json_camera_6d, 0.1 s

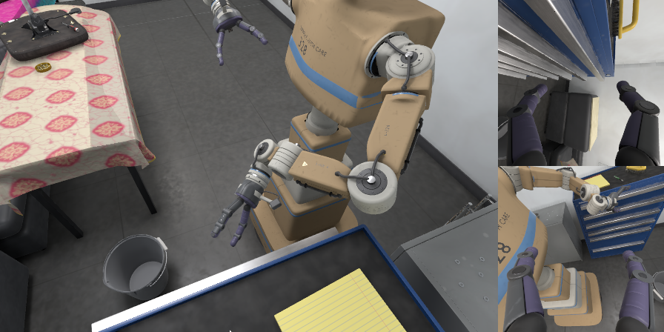R -21 -356 879, 41 89 -17, -91 42 3, 126, tips 0 -74 146, 0 74 147. L -55 172 692, -48 85 -24, -28 -40 -87, 108, tips 0 63 147, 0 -61 148. Camera 727, 0 -64 -77
{"right": {"position": [-0.021, -0.356, 0.879], "rotation": [-0.098, -0.146, -0.984, -0.906, 0.423, 0.028], "gripper": 0.126, "thumb": [0.000, -0.074, 0.146], "index": [0.000, 0.074, 0.147]}, "left": {"position": [-0.055, 0.172, 0.692], "rotation": [0.833, 0.348, -0.429, -0.281, -0.401, -0.872], "gripper": 0.108, "thumb": [0.000, 0.063, 0.147], "index": [0.000, -0.061, 0.148]}}

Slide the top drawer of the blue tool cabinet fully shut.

{"right": {"position": [-0.021, -0.356, 0.879], "rotation": [-0.097, -0.146, -0.984, -0.906, 0.422, 0.027], "gripper": 0.126, "thumb": [0.000, -0.074, 0.146], "index": [0.000, 0.074, 0.147]}, "left": {"position": [-0.064, 0.149, 0.696], "rotation": [0.815, 0.375, -0.442, -0.282, -0.410, -0.867], "gripper": 0.126, "thumb": [0.000, 0.073, 0.147], "index": [0.000, -0.074, 0.147]}}
